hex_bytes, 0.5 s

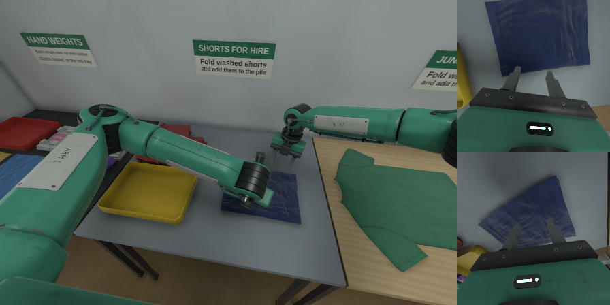R 203 535 500, -10 99 -7, 87 5 -50, 57. L 77 534 345, 11 92 37, 88 8 -47, 55. Base. Head 9 43. Camera 1453, 0 69 73, 100 0 0

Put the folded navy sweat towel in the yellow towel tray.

89C65183D7617535D87538838B186F84D7C35E4788800800800800800
